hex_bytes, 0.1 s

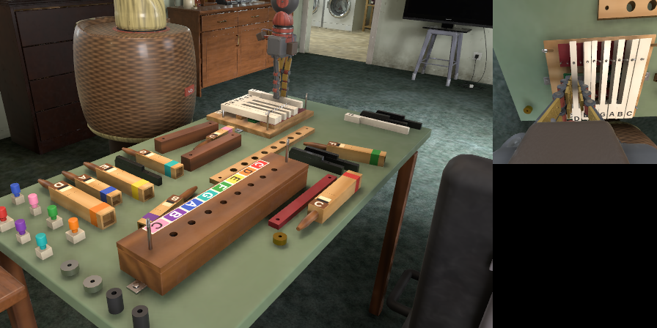R 115 392 1320, 0 100 1, -60 1 -80, 12. Base. Camera 468, 1 44 90, 100 -3 0

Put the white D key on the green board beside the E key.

80180482A7F97FC7F8F28800800800
